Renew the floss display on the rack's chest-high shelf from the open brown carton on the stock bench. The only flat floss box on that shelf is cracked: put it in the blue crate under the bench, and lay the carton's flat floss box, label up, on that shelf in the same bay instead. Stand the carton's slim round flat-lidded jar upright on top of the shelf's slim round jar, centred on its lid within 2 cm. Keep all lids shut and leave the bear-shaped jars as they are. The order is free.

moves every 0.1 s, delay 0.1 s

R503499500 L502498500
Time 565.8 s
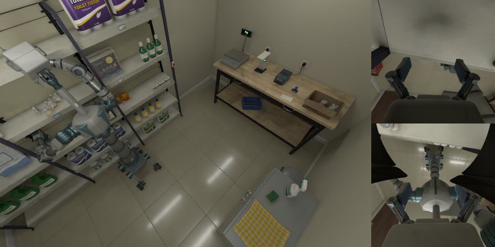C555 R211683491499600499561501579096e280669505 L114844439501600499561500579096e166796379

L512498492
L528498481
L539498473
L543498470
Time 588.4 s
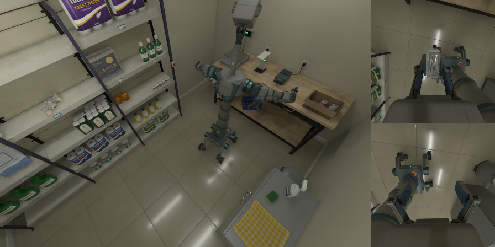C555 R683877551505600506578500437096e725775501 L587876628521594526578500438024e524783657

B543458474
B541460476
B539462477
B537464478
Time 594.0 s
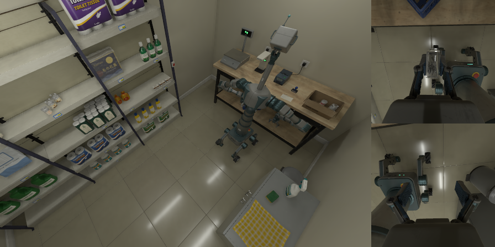C555 R754936533505600504563500422096e775846464 L677935629526594521563500423024e595859650

R500520500e501522500 L499519499e500523499
R499520500e501523500 L500520499e500522498
R499520499e501522500 L499521499e499522498
R499519499e501522500 L499519500e499521499
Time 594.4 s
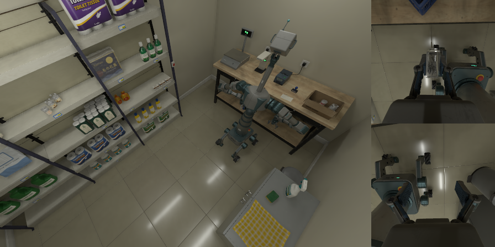C555 R754945533505600504563500422096e775855464 L677944629525595521563500423024e595869650

R499519500500500501500e501522500 L499519500e499521499
R499519499e501522500 L499519500e499521499
R499520499e501522500 L499520499e499522499
R500520499e501523501 L500520499e499522499
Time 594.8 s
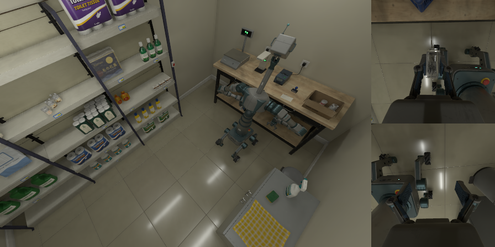C555 R754954533504600504563500422096e776865463 L677953629525595521563500423024e594878649

R500520500e502523501 L500520500e499522498
R500519500e502523501 L499519500e499521498
R499519499e502523501 L499519499e499521499
R499520499e501523501 L499520499e500522499
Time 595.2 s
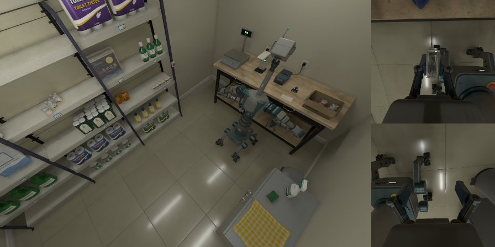C555 R754963533504600504563500422096e776875463 L677962629525595520563500423024e594887648

R500520500e501523501 L500520500e500522498
R500519500e501523501 L500519500e499521497
R499518500e502522501 L500518500e499520498
R499518500e502522501 L500518499e499520498
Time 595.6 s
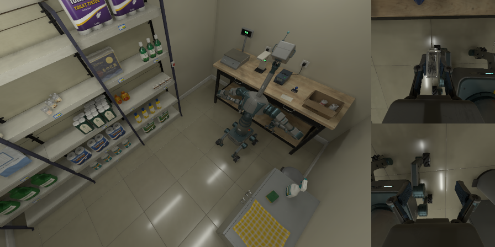C555 R754972533504600504563500422096e777884463 L677971629525595520563500423024e593897648

R500518500e501522500 L500518500e499521497
R500518499e501522500 L499518500e498521496
R500517500500500499500e502522500 L499517500e498520496
R501514500e503520500 L500514500501500499500e498519497
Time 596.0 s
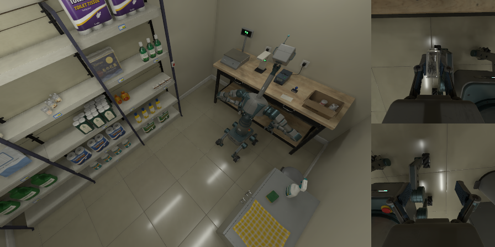C555 R754981533504600504563500422096e778893463 L677980629525595520563500423024e593905646

R501511500e502516500 L501510501e499516497
R500508501e501512500 L500508501e498512495
R500504501501501499500e499507500 L500504501e498508494
Re499503499 Le499504494
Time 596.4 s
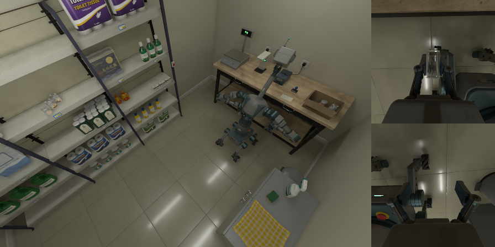C555 R755986533505600504563500422096e779900463 L678985630526594521563500423024e592912645

L500499500
hold
R499499500
hold
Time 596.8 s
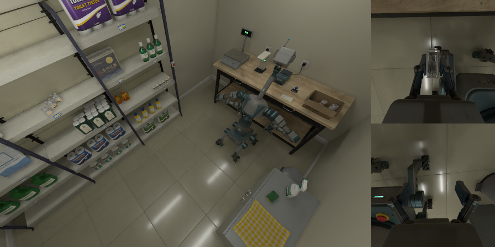C555 R755986533506600505562500422096e778901463 L678985630526594521563500423024e591913644

L501499502
L510496519
L520493538
L525491548500501499500
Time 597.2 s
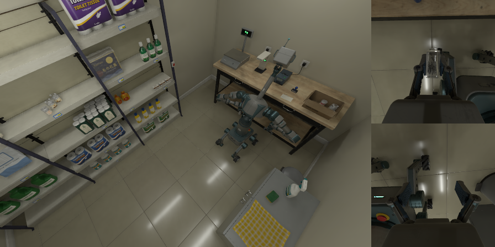C555 R755986534506600505562500422096e778901463 L681985635526594521563500423024e592913645

L526491549
L526490549
L524491545
L514494527
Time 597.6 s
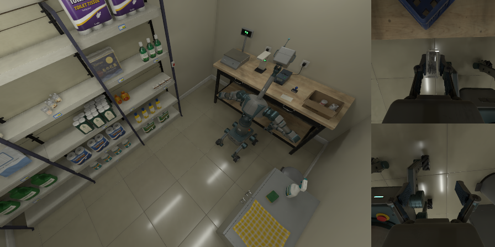C555 R755986534506600505562500422096e778901463 L693981656527594521563500422024e601913655

L504497509
hold
hold
hold
hold
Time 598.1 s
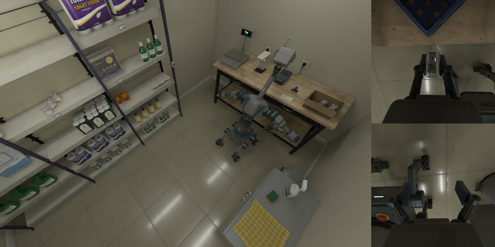C555 R755986534506600505562500422096e778901463 L696981661527594521563500422024e604913658

L499499498
L499500498
hold
hold
hold
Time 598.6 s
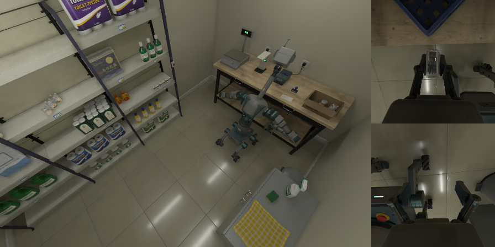C555 R755986534506600505562500422096e778901463 L696981661527594521563500422024e604913657

L515499514
L530499529
L536498536
L535498535e535513512
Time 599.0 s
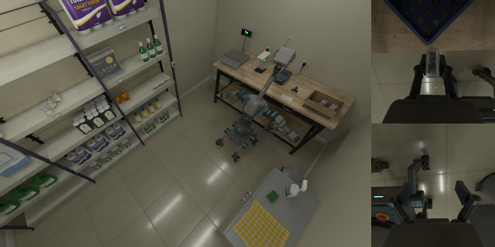C555 R755986534506600504562500422096e778901463 L705981668526594521563500422024e609917659

L535498534
L535498535
L535497535
L535498534
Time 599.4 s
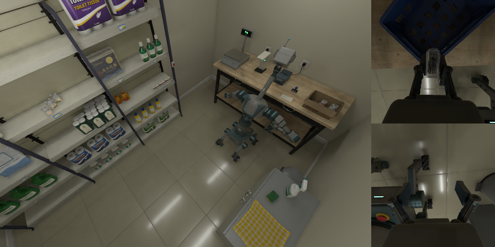C555 R755986534506600505562500422096e778901463 L721981683526594521563500422024e625922663

L533500533501500500500
L531502531
L526507525
L519515518
